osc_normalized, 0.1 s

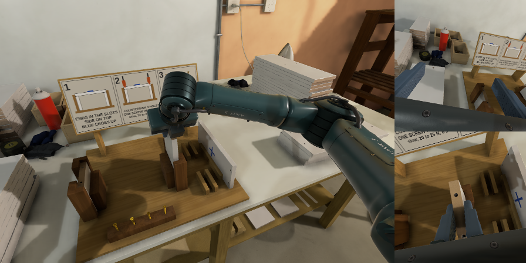R 555 -124 192, 58 0 -82, 0 -100 0, 15. L 445 301 344, 94 -19 -30, -19 -98 3, 110. Base. Head -22 36. Camera 111 -32 513, 76 -30 -58, -37 -93 0

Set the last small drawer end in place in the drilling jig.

[0.001, -0.002, -0.088, 0.000, 0.000, 0.000, 1.00, 0.000, 0.000, 0.000, 0.000, 0.000, 0.000, -1.00, 0.000, 0.000, 0.000, 0.000, 0.000]
